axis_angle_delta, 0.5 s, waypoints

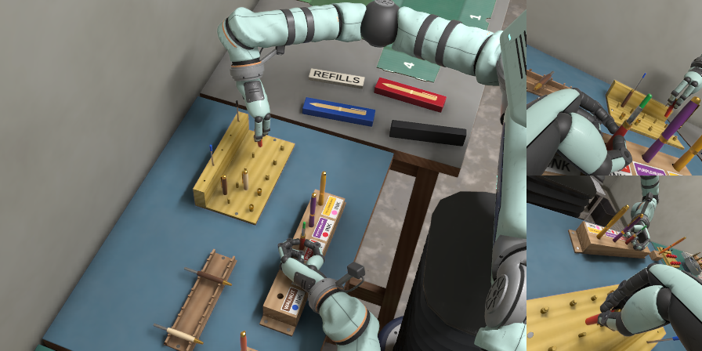R 557 -136 951, 0 0 -100, -45 89 0, 1, tips 13 33 104, 18 44 105, 3 49 106. L 425 76 916, 11 -97 -24, -99 -11 0, 0, tips 15 -29 90, 16 -47 91, 5 -38 54. Base. Camera 319 777 1999, 15 -60 -78, -97 -24 0

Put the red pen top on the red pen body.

right position: -3.4 8.5 6.2; rotation: 0.00 -0.01 -1.00 29.5; gripper: 0.0; thumb: -0.1 0.6 -0.2; index: 0.0 -0.1 0.0; middle: 0.0 -0.3 -0.1
left position: -0.1 0.0 0.0; gripper: 0.0; thumb: 0.0 -0.4 -0.1; index: 0.1 0.4 -0.2; middle: 0.0 0.0 0.0
base: 0.0 0.0 0.0
